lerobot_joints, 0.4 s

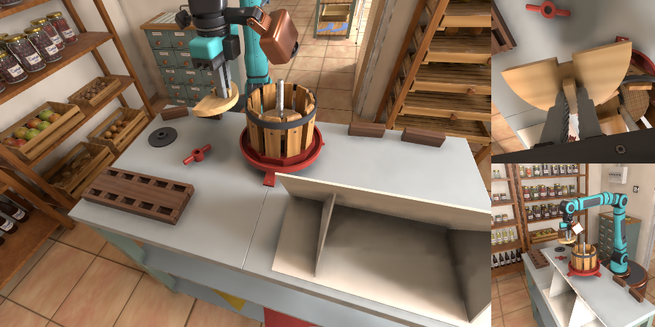R joints 13 5 86 0 88 -71, 697 -149 235, 1 -1 -100, -85 52 -1, 11. Camera 1179 -123 508, -68 0 -74, 11 99 -10
{"j1.pos": 13.0, "j2.pos": 5.2, "j3.pos": 86.0, "j4.pos": -0.3, "j5.pos": 88.2, "j6.pos": -71.4, "grip.pos": 10}

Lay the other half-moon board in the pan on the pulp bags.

{"j1.pos": 8.3, "j2.pos": 0.6, "j3.pos": 87.5, "j4.pos": 0.1, "j5.pos": 91.6, "j6.pos": -104.6, "grip.pos": 0}
